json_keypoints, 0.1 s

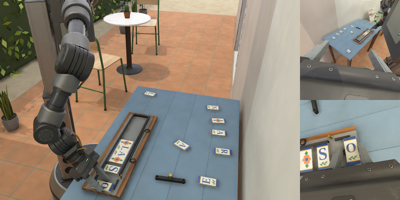R 89 -750 35, 55 -31 -77, -49 -87 0, 42. L 339 258 495, 16 -93 -33, -98 -11 -17, 110. Camera 102 -1443 798, 19 83 -53, 97 -23 0
{"right": {"points": [22.8, -712.0, 127.4, 104.3, -722.7, 34.7, 73.9, -776.5, 34.7]}, "left": {"points": [320.4, 369.4, 535.0, 275.8, 250.7, 484.5, 403.2, 264.7, 506.4]}}

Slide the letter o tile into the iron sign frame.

{"right": {"points": [33.8, -694.6, 127.3, 116.0, -704.0, 34.6, 84.1, -760.3, 34.6]}, "left": {"points": [320.6, 369.2, 534.9, 276.2, 250.4, 484.4, 403.6, 264.7, 506.3]}}
